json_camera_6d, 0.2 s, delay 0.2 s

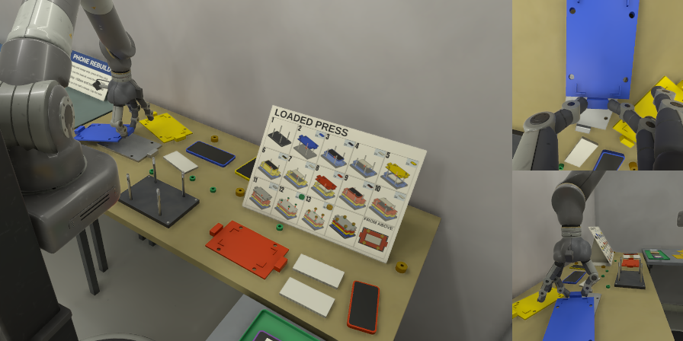R -429 -145 1396, -7 81 58, 27 -54 79, 33, tips 0 -30 175, 30 99 175, 0 27 178, -30 99 175. Base. Camera 794, 7 -81 -58
{"arm": {"position": [-0.429, -0.145, 1.396], "rotation": [-0.959, -0.212, 0.187, 0.275, -0.544, 0.793], "gripper": 0.033, "thumb": [0.000, -0.030, 0.175], "index": [0.030, 0.099, 0.175], "middle": [0.000, 0.027, 0.178], "ring": [-0.030, 0.099, 0.175]}, "base": [0.000, 0.000, 0.000]}

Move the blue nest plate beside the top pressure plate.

{"arm": {"position": [-0.421, -0.139, 1.412], "rotation": [-0.959, -0.220, 0.177, 0.272, -0.553, 0.788], "gripper": 0.018, "thumb": [0.000, -0.011, 0.169], "index": [0.030, 0.099, 0.175], "middle": [0.000, -0.002, 0.167], "ring": [-0.030, 0.099, 0.175]}, "base": [0.000, 0.000, 0.000]}
